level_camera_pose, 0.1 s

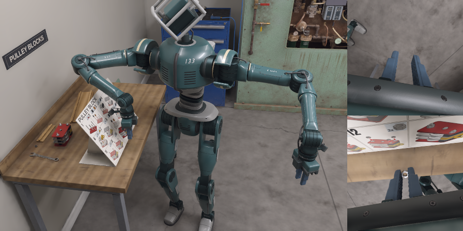R -258 966 1268, 0 100 0, 4 0 100, 12. L 483 941 912, 0 100 0, 21 0 -98, 26. Base. Camera 1042, -2 56 83, 100 4 0
R436742567500600500504500600012 L621735478500600500521500402026 B500500500

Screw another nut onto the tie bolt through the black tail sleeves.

R436728567500600500504500600009
